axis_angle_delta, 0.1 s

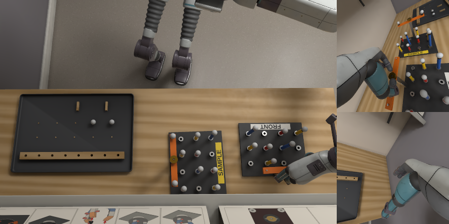R 735 -474 316, 0 0 -100, 98 -20 0, 119, tips 21 -14 152, 30 130 154, 6 130 155. L 661 587 152, -1 -1 -100, -75 66 0, 15, tips 24 -32 133, 26 -81 135, 9 -54 85. Camera 854 236 1154, -26 -7 -96, -29 96 0

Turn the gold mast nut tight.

right position: 0.0 0.0 0.0; thumb: 0.0 0.0 0.0; index: 0.0 0.0 0.0; middle: 0.0 0.0 0.0
left position: -0.2 0.1 0.0; rotation: 0.00 0.00 1.00 23.5; gripper: 1.7; thumb: 0.0 0.1 0.0; index: -0.1 -0.1 0.0; middle: 0.0 0.0 0.4
